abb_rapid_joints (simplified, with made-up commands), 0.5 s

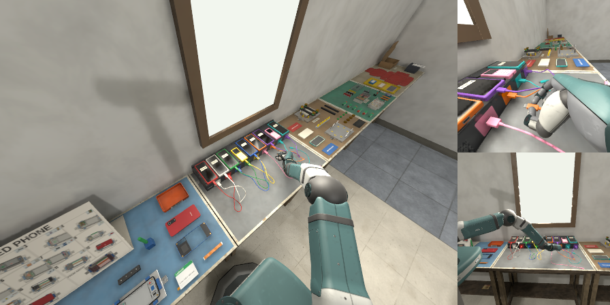R joints -40 73 68 -19 61, 637 531 43, 6 74 -67, 100 -7 1, 2, tips 17 34 107, 18 57 109, 6 46 62. Torso joints 698. Base. Head 52 50. Camera -13 234 825, 40 51 -77, 79 -62 0
MoveAbsJ [-39.9,73.1,68.0,-19.0,60.7], v10, fine, tool0;
g_MoveTo 1.9;
Set_thumb [17.5,34.3,106.6];
Set_index [18.3,56.9,108.5];
Set_middle [6.3,45.5,61.7];
Set_torso [697.8];
Set_base [0.0,0.0,0.0];
Set_head [52.0,50.0];

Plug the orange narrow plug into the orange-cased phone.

MoveAbsJ [-40.1,71.1,69.1,-17.6,60.4], v40, fine, tool0;
g_MoveTo 0.0;
Set_thumb [18.2,43.6,102.3];
Set_index [19.8,48.0,103.5];
Set_middle [6.3,45.5,62.8];
